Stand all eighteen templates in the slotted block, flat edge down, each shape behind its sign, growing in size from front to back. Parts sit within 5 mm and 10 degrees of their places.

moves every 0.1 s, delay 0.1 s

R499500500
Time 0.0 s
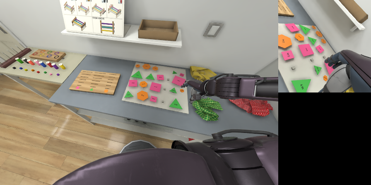C557 R560603316500600500484500599081t513490603i518589604m503590605r489590602l476588586e607522256 E491556

E491499
E467496
E434493
E400489
E374486
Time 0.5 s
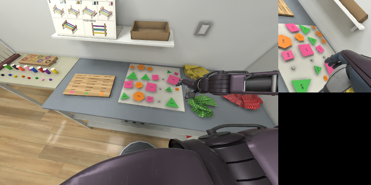C556 R551604322500600500474500596081t513490603i518589604m503590605r489590602l476588586e604523267 E485556

E360484
E361484
E377486
E408489
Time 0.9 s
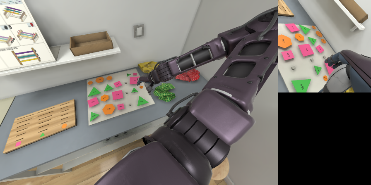C553 R496605335500600500427500569081t513490603i518589604m503590605r489590602l476588586e570524316 E454552

E445494
hold
hold
hold
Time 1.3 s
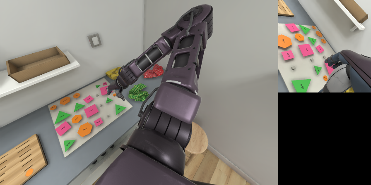C551 R464606329500600500410500543081t513490603i518589604m503590605r489590602l476588586e539524334 E436550

hold
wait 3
Ri499500500m500493500r500498500
Ri497500500m500474495r500479500l501492504
Ri496500500m501455478r501454487l503466504
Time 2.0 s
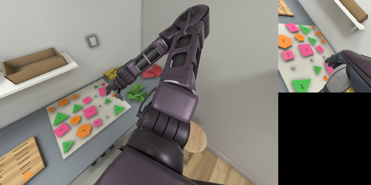C551 R463606328500600500409500542081t513490603i517589604m503586605r489588602l476588586e538524334 E435550

Ri496500500m502456461r502450465l506447486
Rm501474463r502466454l505456465
Rm500491478r501489468l503478463
Rm501498492r501498486l500497478
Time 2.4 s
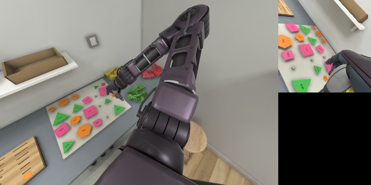C551 R463606328500600500409500542060t513490603i513588604m505537567r491534564l482533566e538524334 E435550

Rr500500496l500500493
hold
R498499499501498501500l501500498
R496498500503495502500
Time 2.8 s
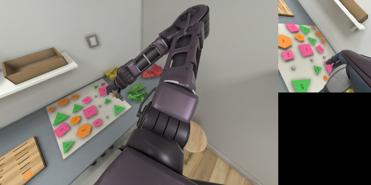C551 R463606328500600500409500542060t513489603i513588604m506536563r492534556l482532553e538524334 E435550

R492496502506491504500e505505500
R488493503509485506500l500500499e508509500
R485491504512480508500l500500499e510512500
R482489504516475510500e511514501
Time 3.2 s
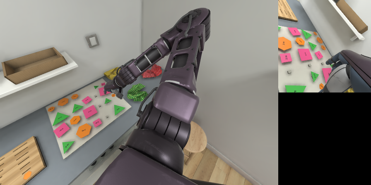C551 R459603330493599508404491527060t513489603i513588604m506536563r492534556l482533551e540526334 E435550

R479487503521471512500e511518501
R477485502527467514500e511521502
R475483500533463515500e510524502
R474481496538461516500e507526503
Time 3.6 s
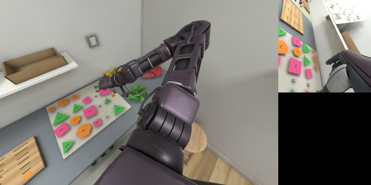C551 R450598332468590531406473480060t513489603i513588604m506536563r492534556l482533551e544533335 E435550

R473480492543458517500e503528504
R473479487548457519500
R473480482554456521500
R474482476559455523500
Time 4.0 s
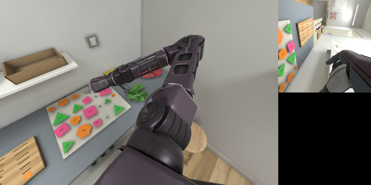C551 R439589329427552544442486420060t513489603i513588604m506536563r492534556l482533551e545543336 E435550

R476485470563454525500
R480489466565453526500
R484495464566452527500
R490502466566452527500
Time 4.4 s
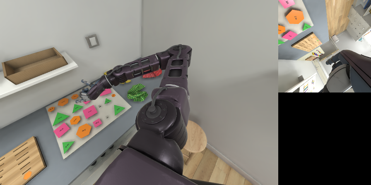C551 R430582316400494504493554416060t513489603i513588604m506536563r492534556l482533551e540553340 E435550

R495509470566451526500
R499515477566450525500
R502521488563451522500
R505524499561451518500
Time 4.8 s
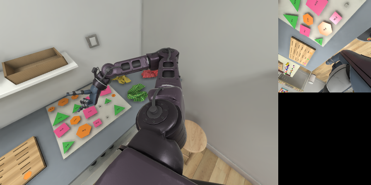C551 R429586303428492431497600491060t513489603i513588604m506536563r492534556l482533551e529558343 E435550

R507523512558453513500e476493505
R508520523555455508500
R508514532551458504500
R509509537546463500500
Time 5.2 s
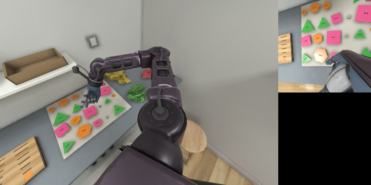C551 R434597309479548415465577553060t513489603i513588604m506536563r492534556l482533551e519558345 E435550

R508502541541468497500
R508496541535473495500
R507493537530478493500
R506491531525483493500
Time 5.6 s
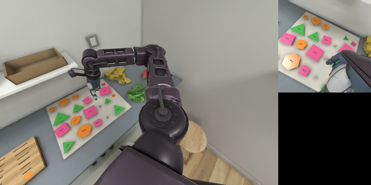C551 R438599326512586451441546566060t513489603i513588604m506536563r492534556l482533551e514556345 E435550

R505491523519488495500e497436494
R504492515512492497500e498444493
R505494512508497498500
R505495509
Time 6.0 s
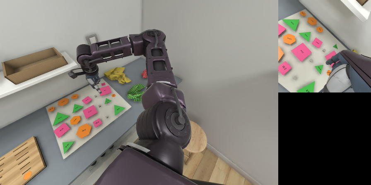C551 R439596335523594474433535565060t513489603i513588604m506536563r492534556l482533551e511542344 E435550

R502500501501500499500
R500500499
hold
hold
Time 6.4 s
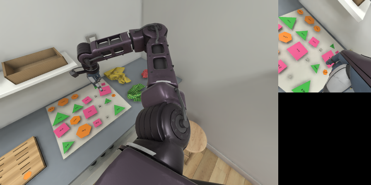C551 R440595337524594476433534566060t513489603i513588604m506536563r492534556l482533551e512537343 E435550

hold
R500499498
R500499497
hold
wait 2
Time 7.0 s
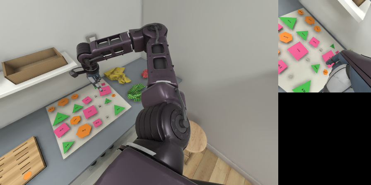C551 R440595336524594476433534566060t513489603i513588604m506536563r492534556l482533551e512537344 E435550

R500501499
R500507499e501508500
R500515499e501517500
R500523499e501524500
R500528499e501527501
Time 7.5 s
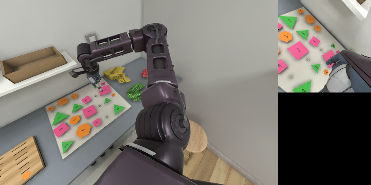C551 R440595336524594476433534566060t513489603i513588604m506536563r492534556l482533551e512537344 E435550

R500528499e500525501
R500522499e501521500
R500521499e501522500
R500520498e501523500
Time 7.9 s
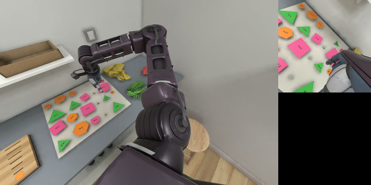C551 R440597336524594476433534566060t513489603i513588604m506536563r492534556l482533551e512537344 E435550

R500520499e501522500
R500514499e501519499
R500507499e502513500
Re501505500
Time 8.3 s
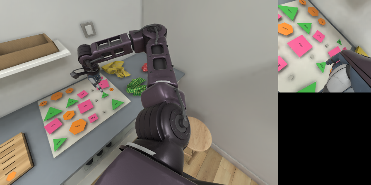C551 R440596336524594476433534566060t513489603i513588604m506536563r492534556l482533551e512537344 E435550

hold
hold
hold
E503499
E521498
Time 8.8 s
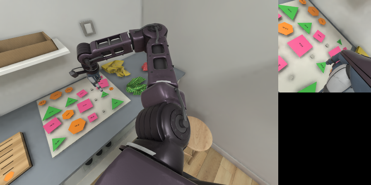C551 R440595336524594476433534566060t513489603i513588604m506536563r492534556l482533551e512537344 E435550

E551496
E585493
E609491
E614491
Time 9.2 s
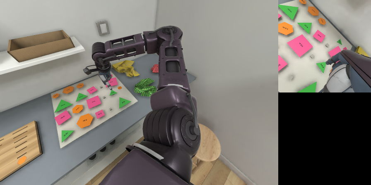C550 R458596344520594472445534576060t513489603i513588604m506536563r492534556l482533551e530537340 E444549

E600492
R499499499 E568494
hold
hold
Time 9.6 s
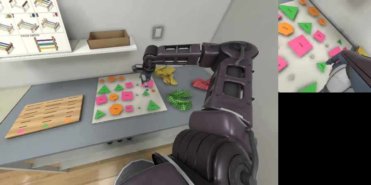C548 R510596350507594466482534592060t513489603i513588604m506536563r492534556l482533551e573538316 E469547

hold
hold
hold
hold
R503504503501502500500t500503501i500497501
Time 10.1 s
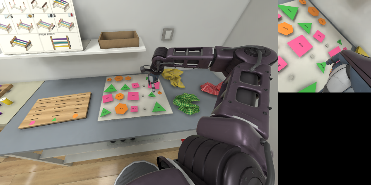C547 R516596349505594466486534593060t513489603i513588604m506536563r492534556l482533551e577538312 E472547

R507508507503505500500t500509500i500490497
R512514513505508501500t500511496i500488493
R515519517507511501500t500512492i500488488
R519524521508513500500t500512487i500490488
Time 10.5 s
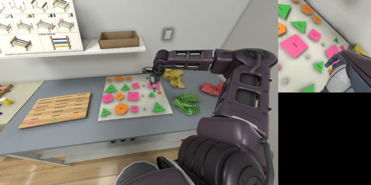C547 R519600353502595470493530595043t513500602i513575601m506536563r492534556l482533551e578540312 E472547

R521526524510515499500t500512490i500490493
R522527525510515499500t500512493i501490497e505517499
R522527525510515499500t501509498i501495500e501520502
R522527525510515498500t501505499i501496500e499517503
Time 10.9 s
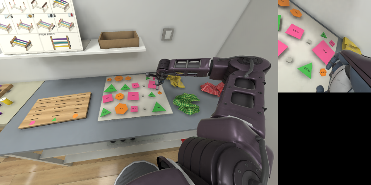C547 R527611363498598482513518597023t513514591i514563591m506536563r492534556l482533551e580545311 E472547

R521526525510515498500i500498500e497514504
R519525523509514497500e494513506
R516523520508512497500t500501500e491512508
R512518514506509498500i501497499r500500499l500500499
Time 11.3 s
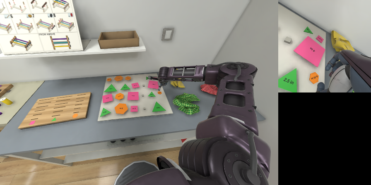C547 R536622374498600495533506594018t514518590i514560592m506536563r492534556l482533551e579551313 E472547

R507512509504506499500i500501500
R504506504503503499500i500501500
hold
Rr500500501
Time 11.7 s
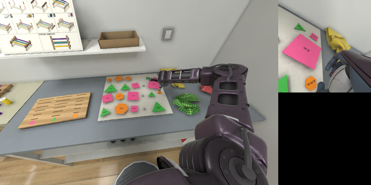C547 R539626378500600500540500592017t514519591i514560591m506536563r492534555l482533550e576554315 E472547

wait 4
R499499500
R499499500500501500500
hold
hold
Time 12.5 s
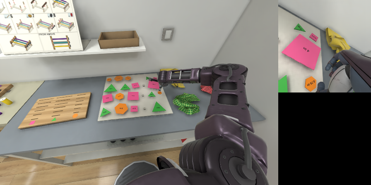C547 R539626378500600500540500592017t514519590i514560591m506536563r492534556l482533550e576554315 E472547

R500502499
R500506499
R500510498
R500512498
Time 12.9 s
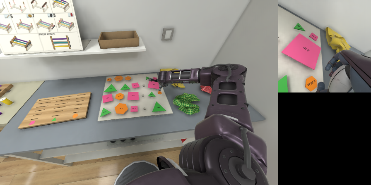C547 R539627378500600500540500591017t514519590i514560591m506536563r492534556l482533550e576554315 E472547

R500511499
R499508499
R499505499
hold
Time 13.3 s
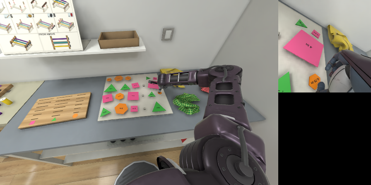C547 R539632378500600500540500591017t514519590i514560591m506536563r492534556l482533550e575555316 E472547

hold
hold
R500503499
R500507499
R499510499499500500500
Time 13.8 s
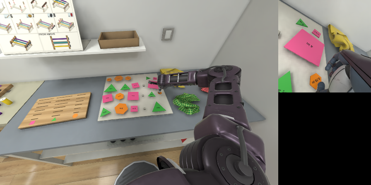C547 R539633378500600500540500591017t514519590i514560591m506536563r492534556l482533550e574556316 E472547

R499510499
R499510499500501500500
R500509499
R500506499
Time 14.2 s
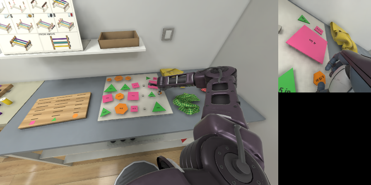C547 R539637378500600499541501591017t514519590i514560591m506536563r492534556l482533550e573557317 E472547

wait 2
R499499499
hold
R499500499
R499502499
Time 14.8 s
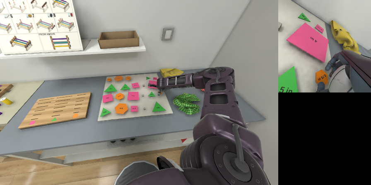C547 R539639378500600500541500591017t514519590i514560591m506536563r492534556l482533550e572558318 E472547

R499503499
R499503499
R499503500
R499503500
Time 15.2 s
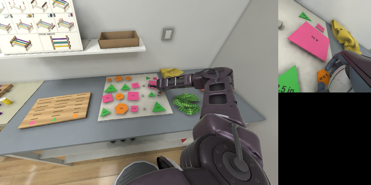C547 R539640377500600500541500591017t514519590i514560591m506536563r492534556l482533550e572559318 E472547

R499503499
R499499499
Ri500500501
hold
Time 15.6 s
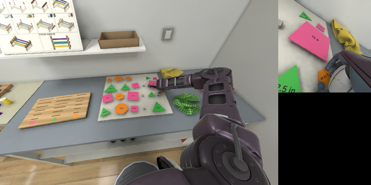C547 R539640378500600500541500591017t514519590i514561591m506536563r492534556l482533550e571559318 E472547

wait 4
R500500499
R500501499
hold
hold
Rt500505500i500495501
hold
Rt500503500i500498500
